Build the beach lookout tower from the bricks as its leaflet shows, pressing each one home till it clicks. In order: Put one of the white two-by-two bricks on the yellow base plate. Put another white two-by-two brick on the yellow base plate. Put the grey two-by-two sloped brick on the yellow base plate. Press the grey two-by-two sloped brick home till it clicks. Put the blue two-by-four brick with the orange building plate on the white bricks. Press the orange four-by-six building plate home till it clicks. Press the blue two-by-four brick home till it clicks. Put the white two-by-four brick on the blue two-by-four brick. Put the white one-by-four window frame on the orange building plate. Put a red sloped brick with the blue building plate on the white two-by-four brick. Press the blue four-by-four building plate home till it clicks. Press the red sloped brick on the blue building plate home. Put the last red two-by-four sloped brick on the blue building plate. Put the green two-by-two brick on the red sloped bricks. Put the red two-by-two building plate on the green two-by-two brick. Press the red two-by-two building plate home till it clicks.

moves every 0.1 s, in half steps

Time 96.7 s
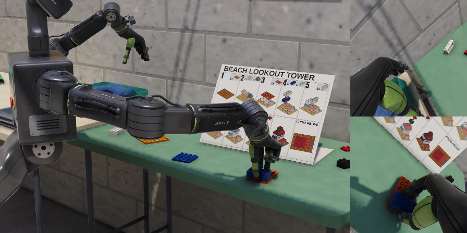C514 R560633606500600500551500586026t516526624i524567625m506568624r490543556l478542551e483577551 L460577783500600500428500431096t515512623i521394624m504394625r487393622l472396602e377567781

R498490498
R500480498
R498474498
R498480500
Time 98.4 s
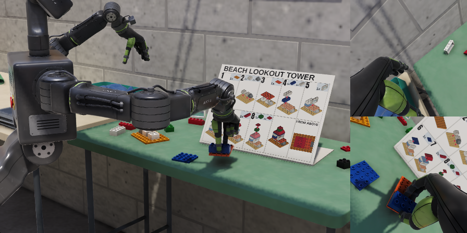C514 R532623639500600500522500598027t516526624i524567625m506568624r490543556l478542551e486573554 L460577783500600500428500431096t515512623i521394624m504394625r487393622l472396602e377567781

R430492584502466502500e527500543
R429492586502466500500e528498549
R427492585502464500500t500518495m500493498e529500555
R428492583502466502500e528502561
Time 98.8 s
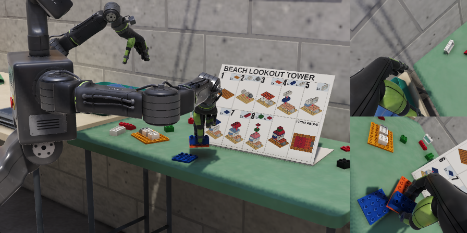C514 R517622658499600501496499600027t516526624i524567625m506568624r490543556l478542551e492573565 L460577783500600500428500431096t515512623i521394624m504394625r487393622l472396602e377567781

R430494582502466502500e528500565
R430494584502466500500
R432492584502466500500
R429492586502468500500
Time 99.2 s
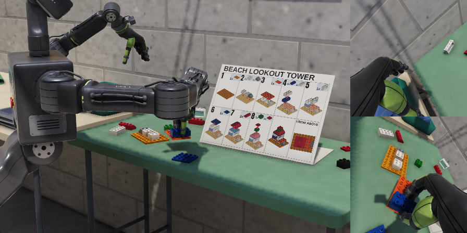C514 R502621677498600501471498596027t515526624i524567625m506568625r490543556l478542551e498573581 L460577783500600500428500431096t515512623i521394624m504394625r487393622l472396602e377567781

R430494582502472500500
R430494582502474500500e509500591
R430496582502480500500e504492586
R435500576502488500500
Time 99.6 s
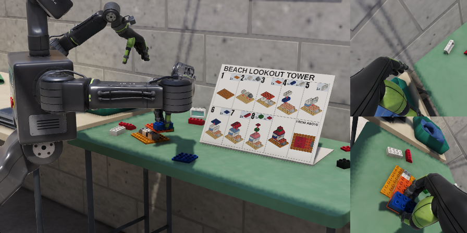C514 R487620696497600501453498588027t515526624i524567625m506568625r490543556l478542551e500573600 L460577784500600500428500431096t515512623i521394624m504394625r487393622l472396602e377567781

R448506560500494500500
R463512541500496500500t503517495m500492497
R481508519
hold
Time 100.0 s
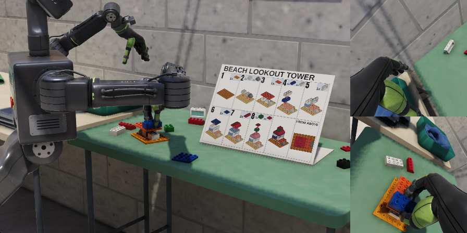C514 R479623706497600501450498586027t515526624i524567625m506568625r490543556l478542551e499574610 L460577784500600500428500431096t515512623i521394624m504394625r487393622l472396602e377567781

hold
hold
hold
hold
R505508497500504500500
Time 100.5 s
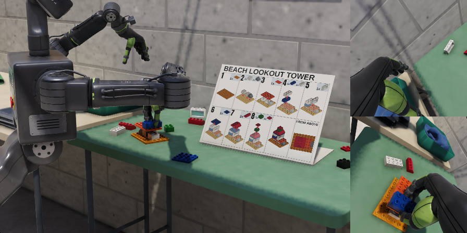C514 R479623706497600501450498586027t516526624i524567625m506568624r490543556l478542551e499574610 L460577784500600500428500431096t515512623i521394624m504394625r487393622l472396602e377567781

R509514495500506500500
R507510497
R502502498500502500500
hold
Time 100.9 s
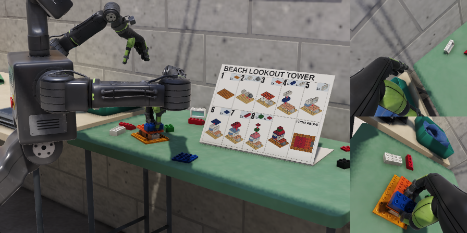C514 R480625705497600501452498588027t516526624i524567625m506568624r490543556l478542551e499575610 L460577783500600500428500431096t515512623i521394624m504394625r487393622l472396602e377567781

R498498498
hold
hold
R499498496
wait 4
R500500500
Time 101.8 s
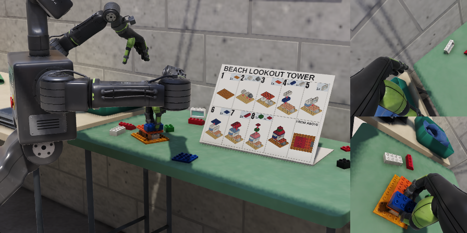C514 R480625705497600501453498588027t516526624i524567625m506568624r490543556l478542551e499575609 L460577784500600500428500431096t515512623i521394624m504394625r487393622l472396602e377567781

R500502500
hold
R500500498
R502500500
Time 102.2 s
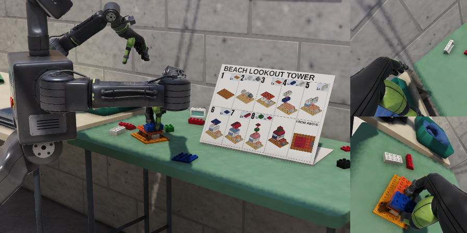C514 R480625706497600501453498588026t516526624i524568625m506568624r490543556l478542551e499575610 L460577783500600500428500431096t515512623i521394624m504394625r487393622l472396602e377567781

R500502502498500500500
R496502501
R494502497
R495504493
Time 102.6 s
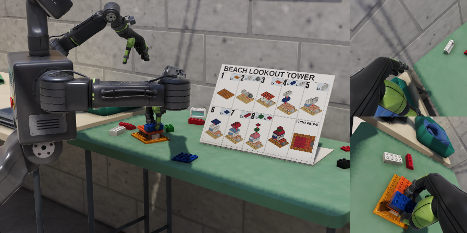C514 R480626706497600500453498588026t516526624i524567625m506568624r490543556l478542551e499575611 L460577784500600500428500431096t515512623i521394624m504394625r487393622l472396602e377567781

hold
R499506496t500517496
R501506496
R498498498500500500500
R499500496
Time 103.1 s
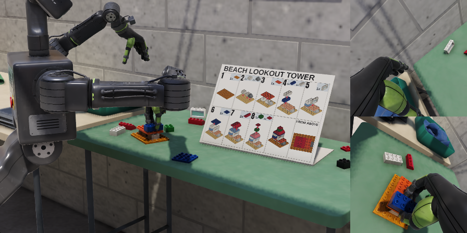C514 R480625706497600500453498588027t515526624i524567625m506568624r490543556l478542551e499575610 L460577783500600500428500431096t515512623i521394624m504394625r487393622l472396602e377567781

hold
hold
hold
hold
R497500495
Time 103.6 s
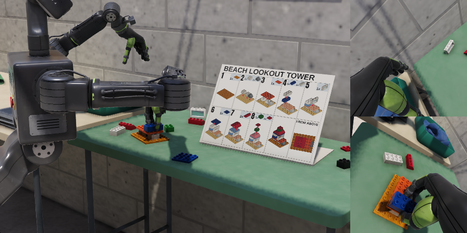C514 R480626706497600500453498588026t515526624i524567625m506568624r490543556l478542551e499575610 L460577783500600500428500431096t515512623i521394624m504394625r487393622l472396602e377567781

R497498493
R497498493498502500500t502517495m499492498
hold
R498498498
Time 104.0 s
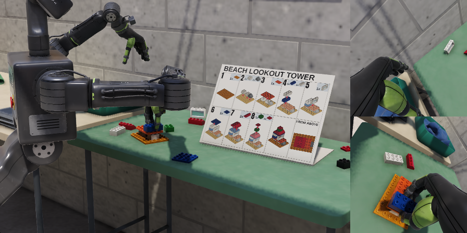C514 R480625705497600500454499589027t515526624i524567625m506568625r490543556l478542551e499575610 L460577783500600500428500431096t515512623i521394624m504394625r487393622l472396602e377567781

hold
hold
R500498500502498500500
R502498502
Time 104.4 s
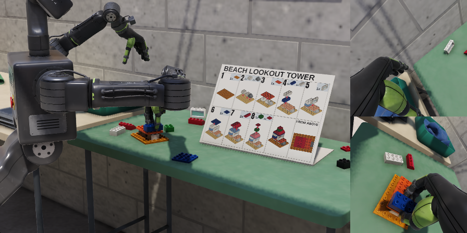C514 R480625705497600500453499588027t515526624i524567625m506568625r490543556l478542551e499575610 L460577783500600500428500431096t515512623i521394624m504394625r487393622l472396602e377567781

hold
R500498500
hold
R498498498502500498500
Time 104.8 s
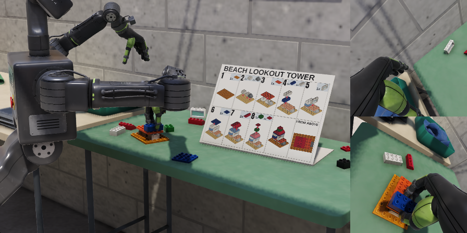C514 R480625706497600500453498588027t515526624i524567625m506568625r490543556l478542551e499575610 L460577784500600500428500431096t515512623i521394624m504394625r487393622l472396602e377567781

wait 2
Rt502513497i499493498m500494498
Rt501504499i500498499m500498499
Rt500499500i500501500m500501500
Rt500497500i500503500m500503500
Rt500496500i500505500m500505500
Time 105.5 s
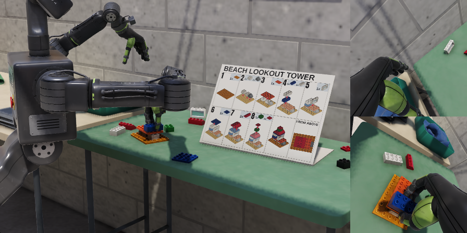C514 R480626706498600501453498588031t515524624i524569625m506570625r490543556l478542551e499575610 L460577784500600500428500431096t515512623i521394624m504394625r487393622l472396602e377567781

hold
Rt500497500m500502500r500499502l500499502
Rr500499504
R498496498r500497505l501498505
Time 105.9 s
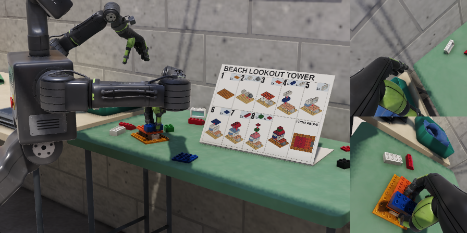C514 R480626706498600501453498588038t515520624i524573625m506573625r490542558l478541552e499575610 L460577784500600500428500431096t515512623i521394624m504394625r487393622l472396602e377567781

R495480503r500499506l501499503
R492464511t500506500i500495500m500495500r500499506l501498506
R481472527498500498500t500512500i500489500m500489500
R471490540t500512500i500489500m500489500
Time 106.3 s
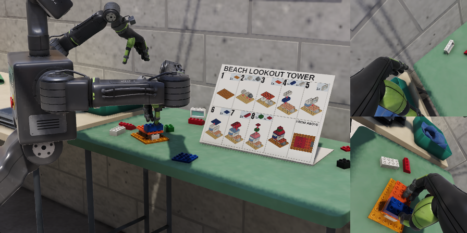C514 R478621709498600501453499588028t515525624i524568625m506568625r490540565l479539559e499573613 L460577783500600500428500431096t515512623i521394624m504394625r487393622l472396602e377567781

R477498529t500504499i500499500m500499500
R492498509t501508498i499497499m500497499r500501498l500501498
Rt501508498i499496499m500496499r500500497l501500497
Rt500500501i500497501m500496501r500500501l500500501
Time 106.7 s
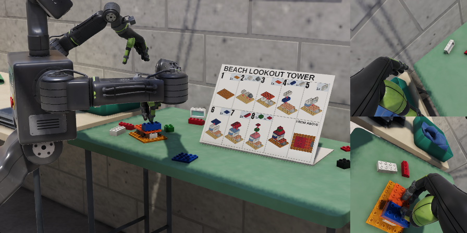C514 R476621713499600500453499588011t516536623i523562624m506562624r490541564l479539558e498572618 L460577784500600500428500431096t515512623i521394624m504394625r487393622l472396602e377567781

Rt499499502i501498501m500497501l500500502
Rt499500501i501497500m500496500
Rt500504500i500494500m500495500
Rt500505500m500495500
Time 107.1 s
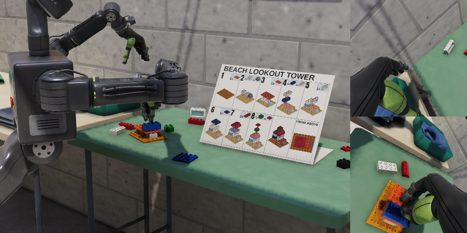C514 R476621713499600500453499588006t515536624i524558625m506557625r490540566l479539560e498572618 L460577784500600500428500431096t515512623i521394624m504394625r487393622l472396602e377567781

Rt500504500i500495500m500495500
Rt500504500i500494500m500495500
Rt500501500i500498500m501500500
R498502498t500507498i499496498m500497498r500500499l500500499
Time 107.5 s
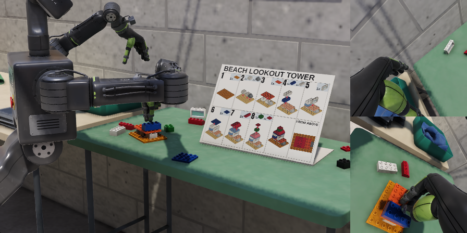C514 R476621713499600500453499588000t515541624i524552626m506552625r490540566l479539560e498572618 L460577784500600500428500431096t515512623i521394624m504394625r487393622l472396602e377567781

R498518502500500498500t501514496i498492497m500493497r500500497l501500497
R495534503t502518493i498493496m499491496e498508512
R496532499r500500497l501501497e499508508 Le504506501
Rt502511496i499496498m499494497r500500497l500500498
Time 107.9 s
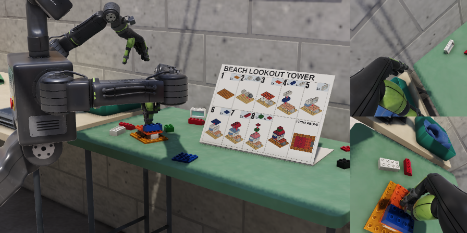C514 R475626714500600500453500588000t514543624i523548625m506550625r490540563l479539556e497574619 L460577784500600500428500431096t515512623i521394624m504394625r487393622l472396602e378568781

R500498498t501506498i500499499m500498499r500500497l500500498
Rt500502499i501502500m500500501r500500497l500500498
R498498498t500502499r500501499l500501499
R498500498t500502499r500501501l500501501
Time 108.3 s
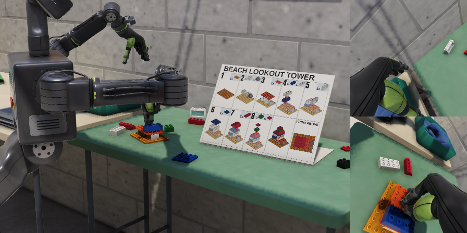C514 R475626714500600500453500588000t514541624i524548625m506551626r490540560l479540554e497574618 L460577783500600500428500431096t515512623i521394624m504394625r487393622l472396602e378568781

R498506498t500503499m500499499r500500502l500500502
R500510498r500500502l500499502
R500510498
R501514496498500498500t501507498i500501500m500498499
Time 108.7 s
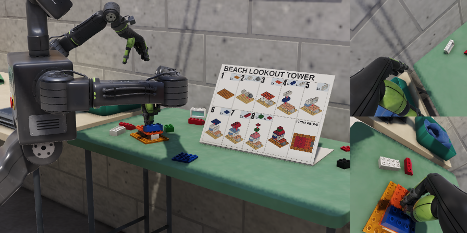C514 R475627714500600501453499588000t514541624i524548625m506550625r490541562l478539556e497575618 L460577783500600500428500431096t515512623i521394624m504394625r487393622l472396602e378568781

R501518496t502513496i499498499m500495498r500500499l501501499
R503524494t502516494i499496498m499494497r500501498l501501498
R503528492t502513496i499498499m500496498r500500497
R506532491t502510497m500497499r499501498l500501498
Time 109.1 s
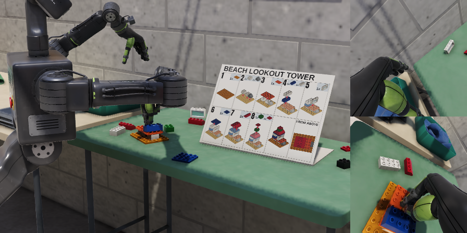C514 R475627714500600501453499588000t514542624i523546624m506549624r490541560l479540554e497575619 L459577783500600500428500431096t515512623i521394624m504394625r487393622l472396602e378568781

R506536489t502511497
R508538489t502511497i499500500
R508542489t502510497
R508546489m500498500l500499501
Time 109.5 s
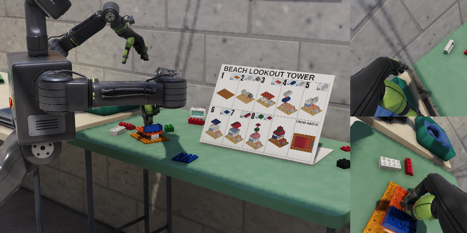C514 R474628714500600502453498588000t514542625i523546624m506548624r490542559l479541553e497576618 L459577783500600500428500431096t515512623i521394624m504394625r487393622l472396602e378568781

R508552491t502511496m500498499
R504500501500500500500
hold
Rt502513495i500497498m500496498l501500499
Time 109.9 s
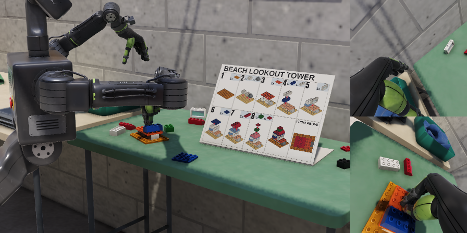C514 R475628714500600503453497588000t514542624i523548625m506550624r490542559l478540554e497576618 L460577784500600500428500431096t515512623i521394624m504394625r487393622l472396602e378568781

Rm500495498
Rr500500499l501501499
Rt502509497i499499499m499497499
R499500496t501507498i499500500m499498500
